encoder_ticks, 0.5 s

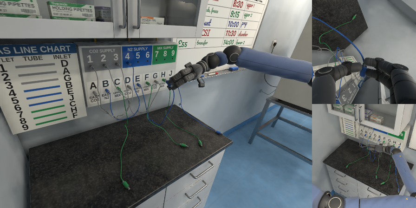R joints 96 68 -87 108 -30 37 32, 783 -206 383, 19 91 -36, -66 39 64, 5, tips 0 -16 159, 15 9 161, -15 14 161. Torso joints 684. Base. Camera 367 320 644, 60 -64 -47, -70 -71 7
3136,2819,1054,3278,1706,2465,2415,5,0,-16,159,15,9,161,-15,14,161,684,0,0,2048

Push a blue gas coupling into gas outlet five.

2962,2735,1196,3110,1918,2543,2904,0,0,-12,157,15,5,158,-15,10,159,685,0,0,2048
